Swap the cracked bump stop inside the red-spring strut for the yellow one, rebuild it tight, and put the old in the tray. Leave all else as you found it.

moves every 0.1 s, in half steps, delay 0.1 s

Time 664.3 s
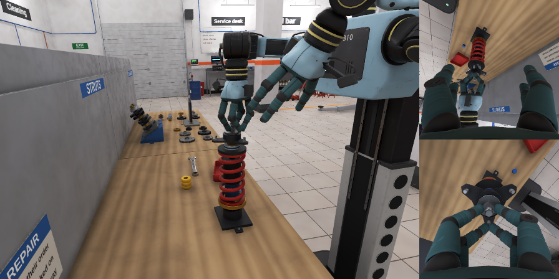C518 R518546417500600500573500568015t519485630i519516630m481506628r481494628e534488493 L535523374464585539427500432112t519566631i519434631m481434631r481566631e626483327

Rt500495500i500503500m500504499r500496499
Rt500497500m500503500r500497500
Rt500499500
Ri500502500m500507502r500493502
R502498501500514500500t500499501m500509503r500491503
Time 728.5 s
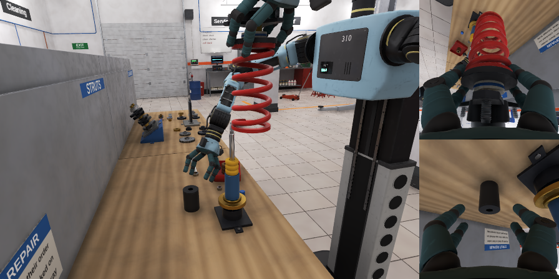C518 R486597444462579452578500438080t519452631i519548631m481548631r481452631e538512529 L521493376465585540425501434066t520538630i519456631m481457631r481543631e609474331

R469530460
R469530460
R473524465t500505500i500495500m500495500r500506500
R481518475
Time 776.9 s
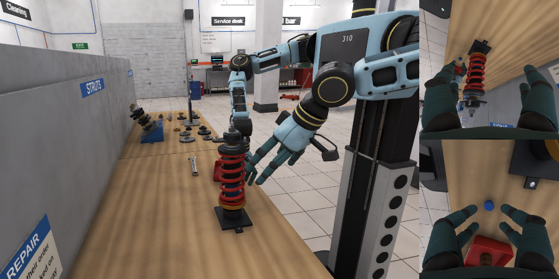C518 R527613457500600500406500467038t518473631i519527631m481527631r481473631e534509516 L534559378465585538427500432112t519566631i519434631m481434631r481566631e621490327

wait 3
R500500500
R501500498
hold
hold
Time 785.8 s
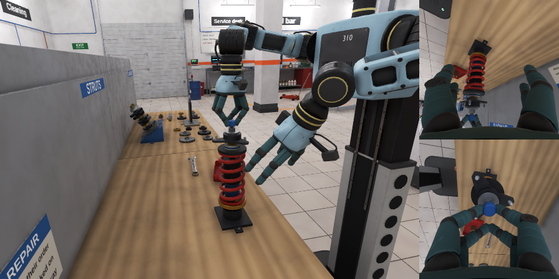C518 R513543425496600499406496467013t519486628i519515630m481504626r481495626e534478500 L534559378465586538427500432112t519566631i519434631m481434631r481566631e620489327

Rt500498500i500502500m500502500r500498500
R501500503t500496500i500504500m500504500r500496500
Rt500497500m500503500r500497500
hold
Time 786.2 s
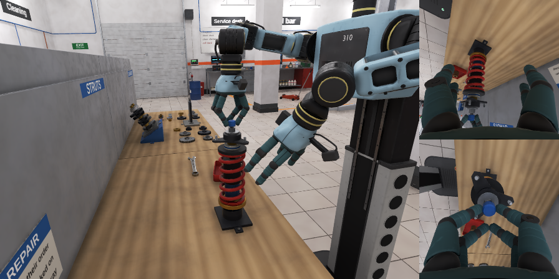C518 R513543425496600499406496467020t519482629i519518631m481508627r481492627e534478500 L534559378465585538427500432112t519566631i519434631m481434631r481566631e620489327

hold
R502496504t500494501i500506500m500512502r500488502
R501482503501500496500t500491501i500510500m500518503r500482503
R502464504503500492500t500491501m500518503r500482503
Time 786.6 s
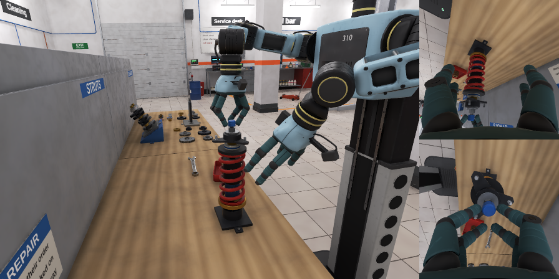C518 R513543425496600499406496467028t519478629i519522631m481514628r481486628e534478500 L534559378465586538427500432112t519566631i519434631m481434631r481566631e620489327

R514448515t499494501i500507500m500513502r500487502
R530440530501500496500t499494501i500506500m500509501r500491501
R550440551t500491501i500509500m500511501r500489501
R563448567e506466569
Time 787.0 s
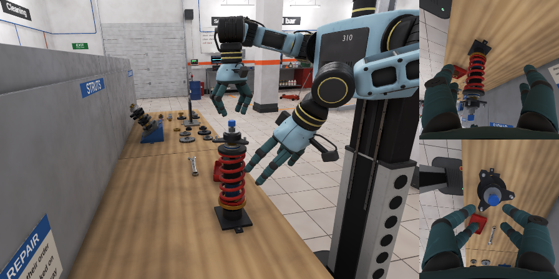C518 R516534428500600500405500467046t518469631i519531631m481530630r481470630e534475502 L534559378465585538427500432112t519566631i519434631m481434631r481566631e620489327

R568456574t500494500e510468574
R565462569m500504500
R551472552r500498500
R536480537
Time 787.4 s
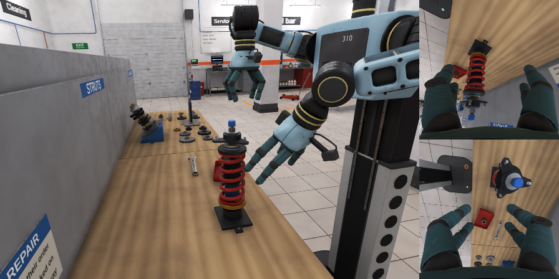C518 R527526440499600499405499467059t519462631i519537631m481537631r481463631e536470515 L534558378465585538427500432112t519566631i519434631m481434631r481566631e621490327

R520490521
hold
hold
hold
hold
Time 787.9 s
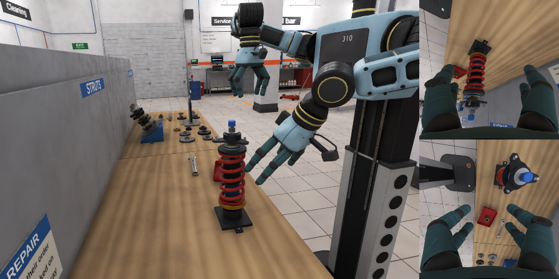C518 R530525443500600500405500468060t518462631i519537631m481538631r481462631e537468520 L534559378465586538427500432112t519566631i519434631m481434631r481566631e620490327

hold
R502500504
R504500505
hold
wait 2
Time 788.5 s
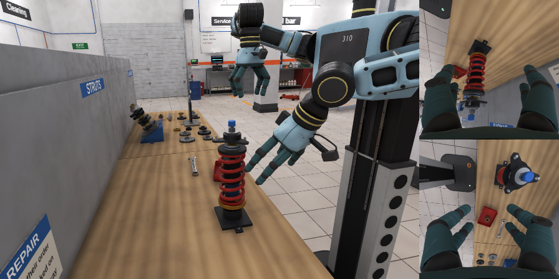C518 R531525443500600500405500468060t518462631i519537631m481538631r481462631e537468520 L534559378465585538427500432112t519566631i519434631m481434631r481566631e621490327

hold
hold
hold
hold
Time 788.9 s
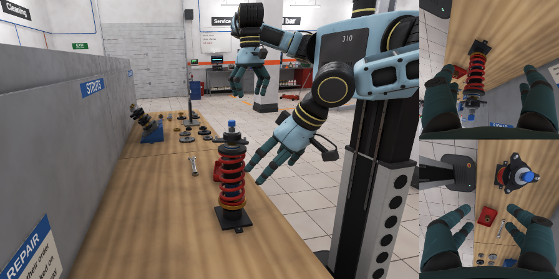C518 R531525443500600500405500468060t518462631i519537631m481538631r481462631e537468520 L534559378465586538427500432112t519566631i519434631m481434631r481566631e621490327

hold
hold
hold
hold
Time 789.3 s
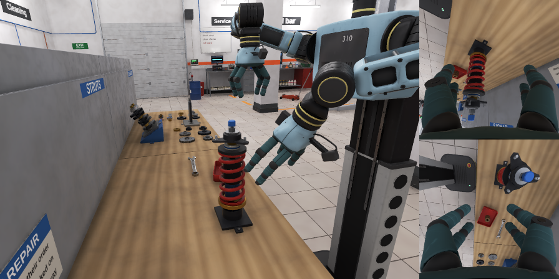C518 R531525443500600500405500468060t518462631i519537631m481538631r481462631e537468520 L534559378465586538427500432112t519566631i519434631m481434631r481566631e621490327

done
